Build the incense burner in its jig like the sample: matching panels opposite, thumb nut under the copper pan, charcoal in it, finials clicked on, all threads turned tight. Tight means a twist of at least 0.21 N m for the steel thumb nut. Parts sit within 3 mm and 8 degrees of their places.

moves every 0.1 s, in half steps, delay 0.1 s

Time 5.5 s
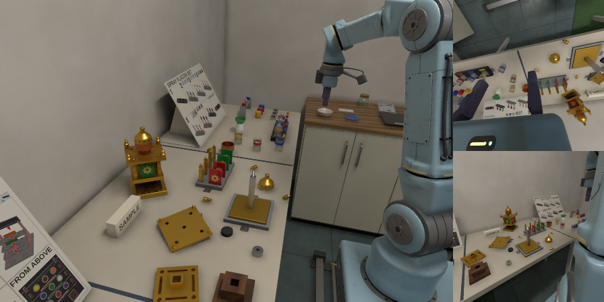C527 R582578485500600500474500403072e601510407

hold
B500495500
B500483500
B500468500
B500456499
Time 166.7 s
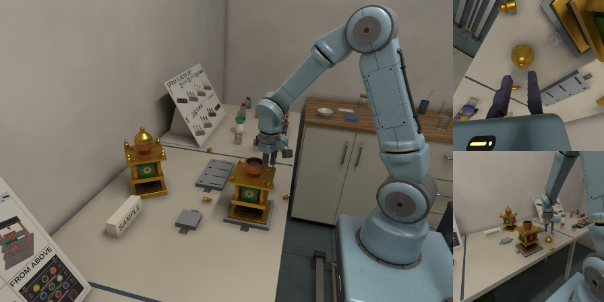C527 R538628466501600500427500432026e583516436

hold
R500502500500500500500
hold
hold
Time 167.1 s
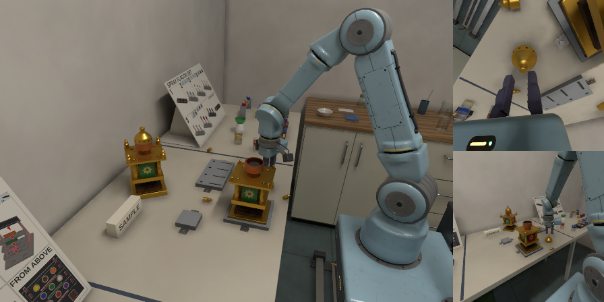C527 R538631467500600500429500430024e582518438

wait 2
R498512500
R498526502502500500500
R498534502
R500530502500500502496
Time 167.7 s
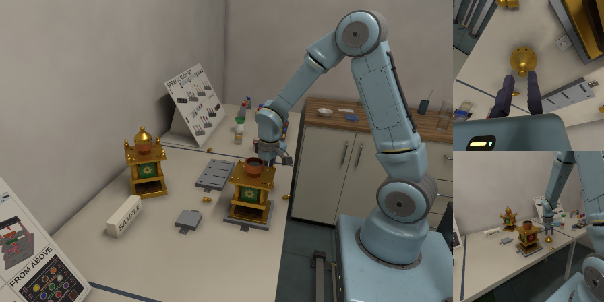C527 R538635467500600501429501430024e580519439

R501520504
R503508504
hold
hold
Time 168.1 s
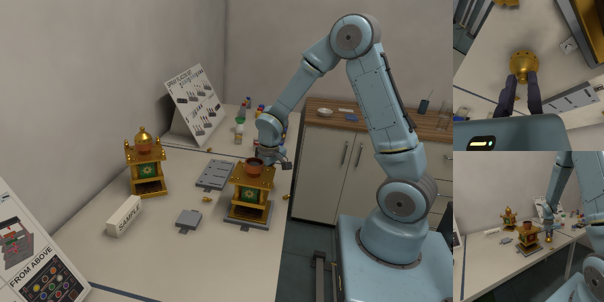C527 R538638467500600500428500430020e578521442

R500500500500500500480
hold
hold
hold
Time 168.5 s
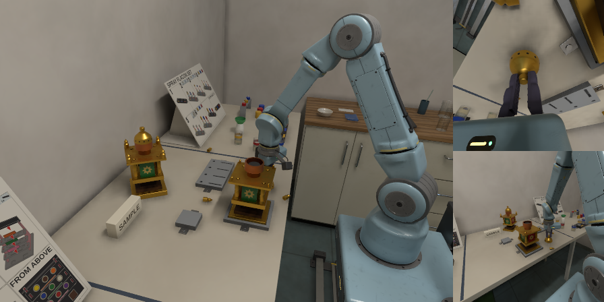C527 R538638467500600500428500430014e578521442

hold
hold
R500492500
R500480498
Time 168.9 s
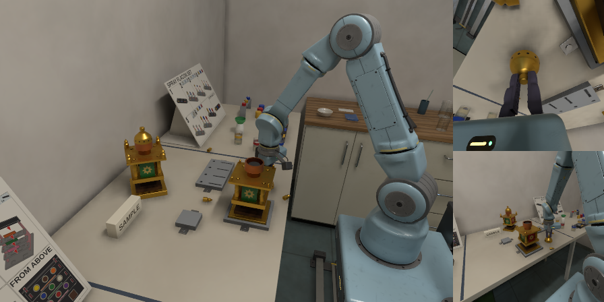C527 R538638467500600500428500430013e578521442

R499458494
R495436489
R490416481
R487404474
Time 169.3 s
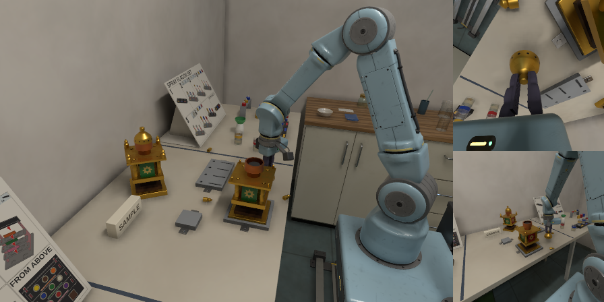C527 R537627466499600501428500430013e583517437

R488396472
R488398472
R484398468
R483404463
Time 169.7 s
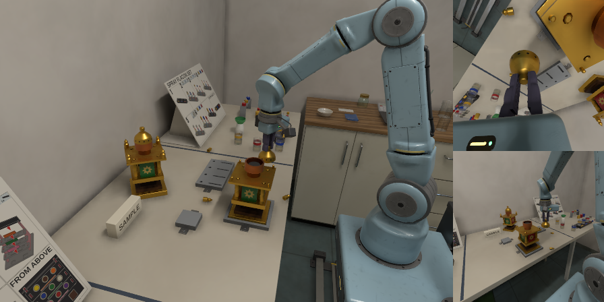C527 R535605459499600501428500430013e593511425

R478424451
R470446438
R462474422
R459492414
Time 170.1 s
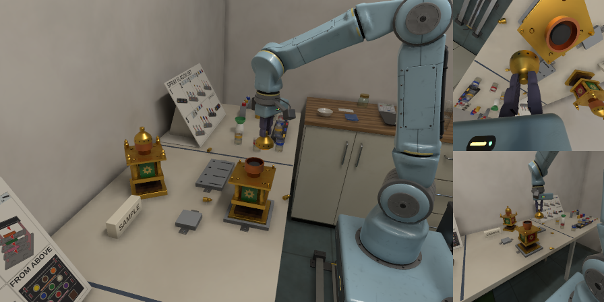C527 R529590447499600501428500430013e599508418

R466504423
R475510444
R486510470
R494510487
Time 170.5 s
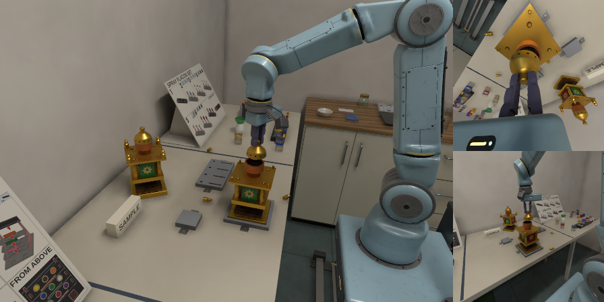C527 R523591433500600500428500430013e597508415

hold
hold
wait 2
R500504502
R500508502
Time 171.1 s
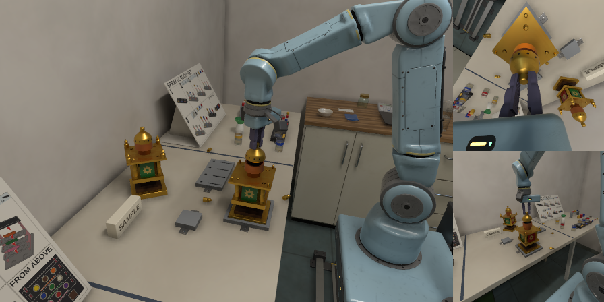C527 R522591432500600500428500430013e596509415

R500510502
R500510500
R500510500
R500510500
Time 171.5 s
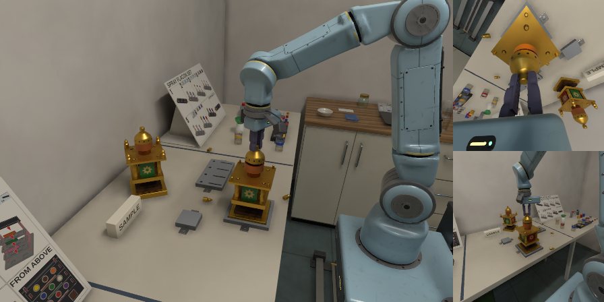C527 R522594432500600500428500430013e595509416

R500508500
hold
hold
R500500500500500500510
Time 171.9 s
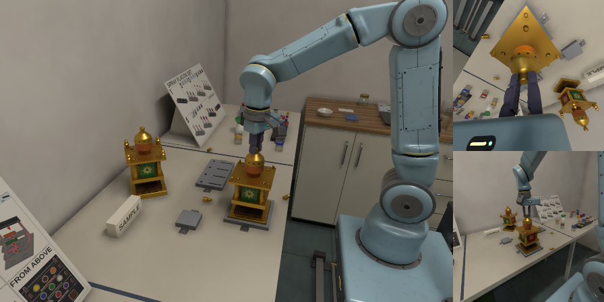C527 R522595432500600500428500430013e594509416

hold
hold
hold
hold
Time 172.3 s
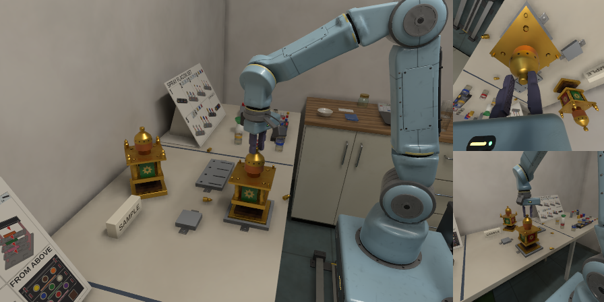C527 R522595432500600500428500430023e594509416

hold
R500494500
R498486500
R498472502500502500500
R498462512500508498500
R505470537503520496500
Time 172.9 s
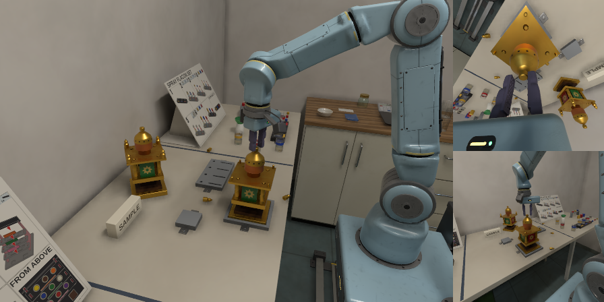C527 R522592432500600500428500431023e595509416

R508490564505534495500
R509512586507548493500
R511526602509558491500
R514534607511560493500
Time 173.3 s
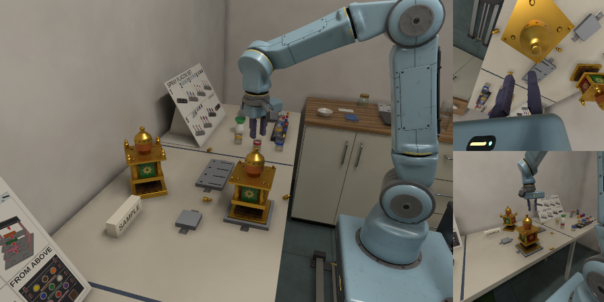C527 R523589445504600503413505450023e594510419

R514534607513560494500
R514538607513562494500
R511544600515560496500
R510556590517560496500
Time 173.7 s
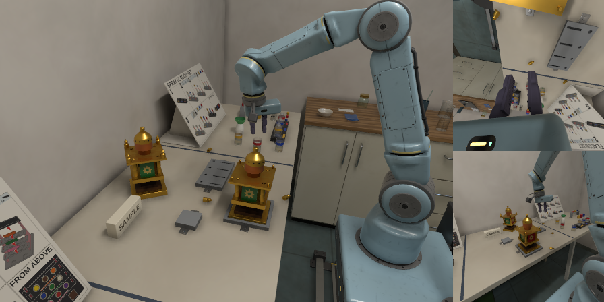C527 R526597468512599508401512495023e585513427

R510570576517560496500e452532544
R508586564518560498500
R509596558520560499500
R507600553520558499500
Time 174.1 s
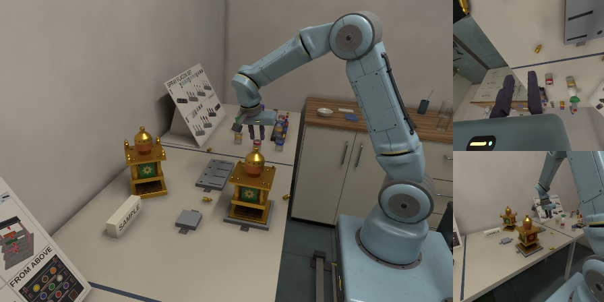C527 R528612486519597513410512541023e574521436

R505596551520556499500
R506586543518548500500
R504572533516538500500
R504546519510522501500
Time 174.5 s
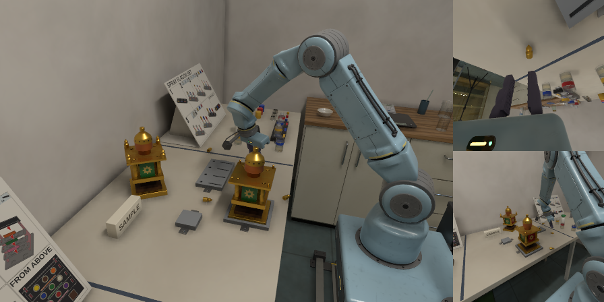C527 R530633497527595518434504575023e559532443

R501526508504510501500
R501510504502504500500
hold
hold
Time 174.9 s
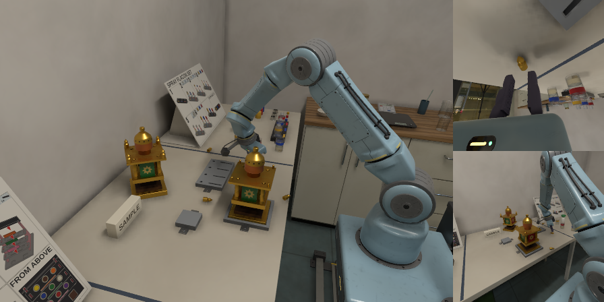C527 R530640500529594519444500583023e555537444

hold
R500510498
R500520498500500500497
R500526498
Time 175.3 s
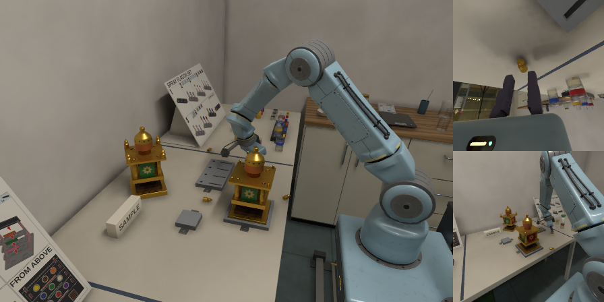C527 R530641500529594519443500582023e554537444

R500524498502500500496
R502516498
R503508496
R502502498
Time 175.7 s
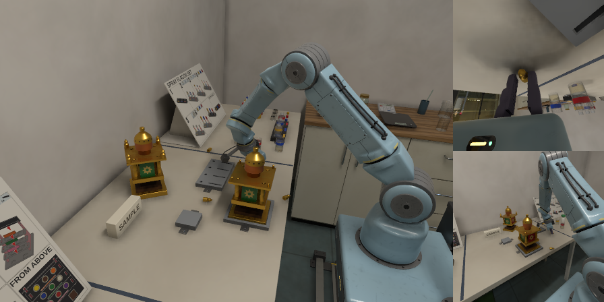C527 R530645499529594520443500583018e552540445

hold
R500498500500500500482
R500500500
hold
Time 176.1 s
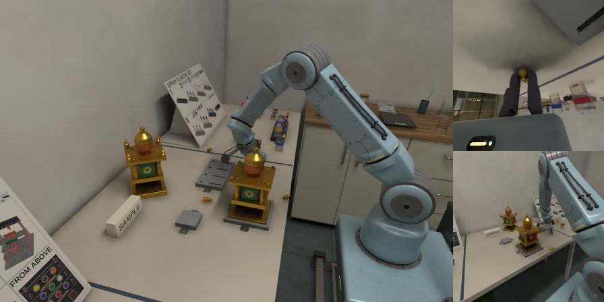C527 R530645499529594520444500583013e552539445

hold
hold
hold
R500490500498500502500
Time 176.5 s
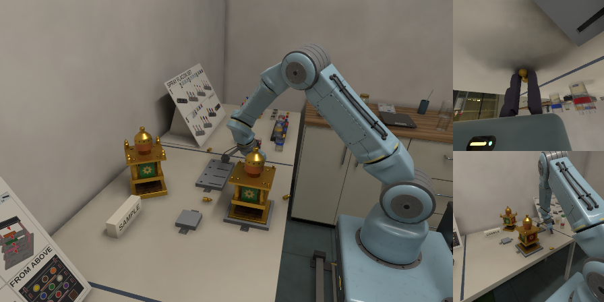C527 R530645499529594520444500583013e552540445

R501478496496498503500
R502458484485496508500
R502440470472494516500
R503426458458490527500
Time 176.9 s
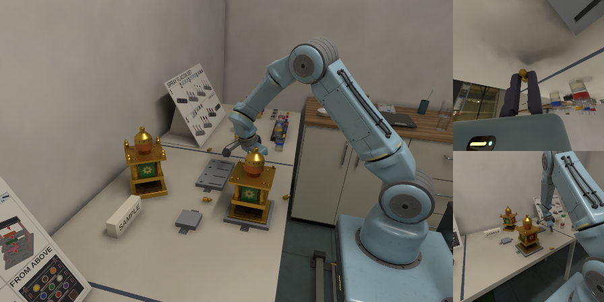C527 R530639496524596512442504581013e557536445

R503420446449488534500
R504416436444486539500e604456526
R505420430444484543500
R506432422443486547500
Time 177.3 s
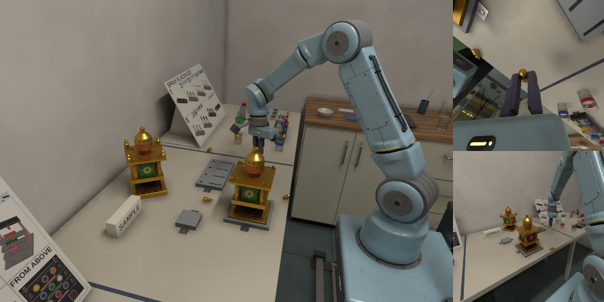C527 R532621484499597477431516571012e577525450

R508448412445486547500
R511460403449488550500
R514466395449490552500
R514468397451492552500
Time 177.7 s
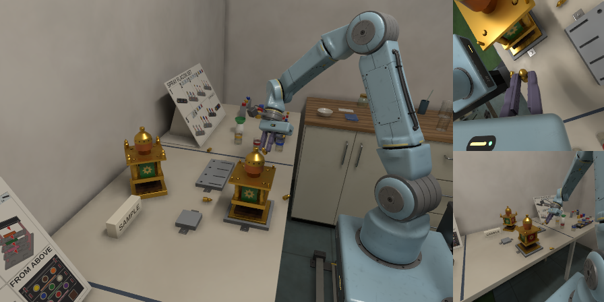C527 R534611465472576441419514557012e592520452

R515470403453494552500
R515480419462496545500
R510490441472498533500
R504498466484498518500
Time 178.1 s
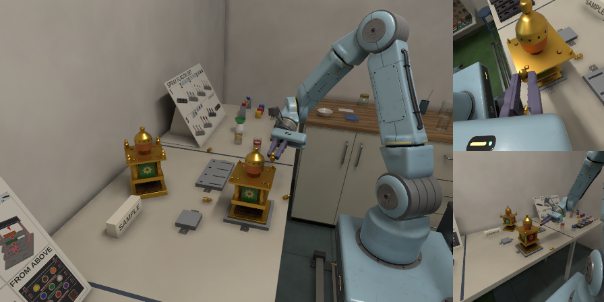C527 R537606446454541421414502551012e600520455

R504504486493498507500
hold
R500502500
hold
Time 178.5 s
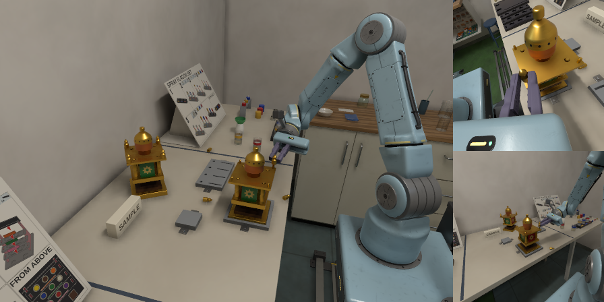C527 R537606443453535419414500551012e601522458

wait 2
R500502500498500502500
R500504502
R500508502
R500510502
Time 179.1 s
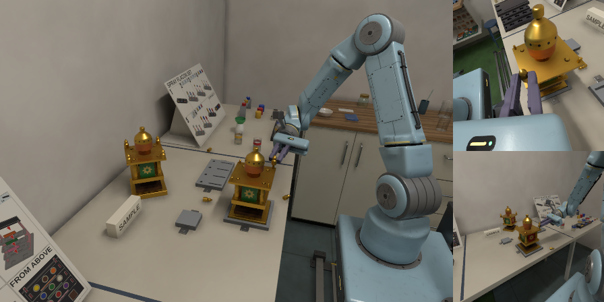C527 R537607443452533419414500550012e601522460

R500510500
R500510500
R500510500
R500510500
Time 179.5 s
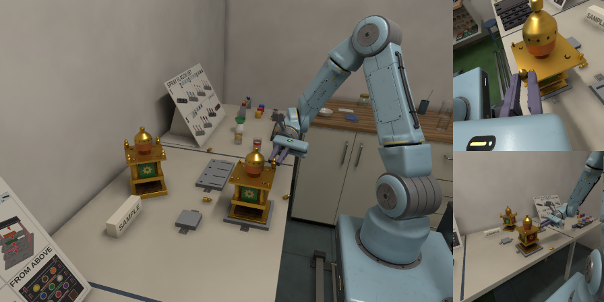C527 R537609443452533419414500551012e600523461

R500508500
hold
hold
R500504500500500500500
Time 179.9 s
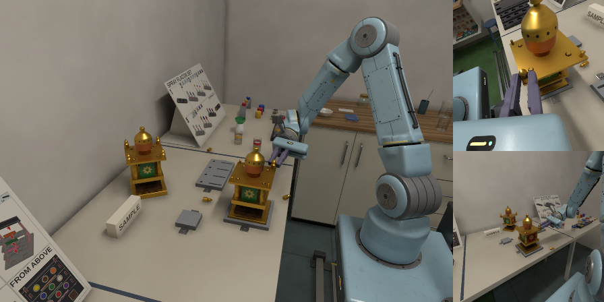C527 R537610443452533419414500550012e599524463

R500508500
R500510500
R500514500
hold
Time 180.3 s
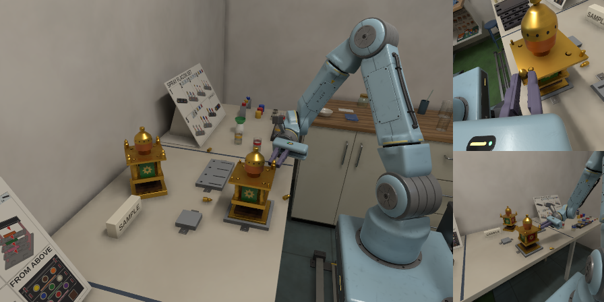C527 R537611443452532418414500551012e599525464

hold
hold
R500506500
R500502500504500499510
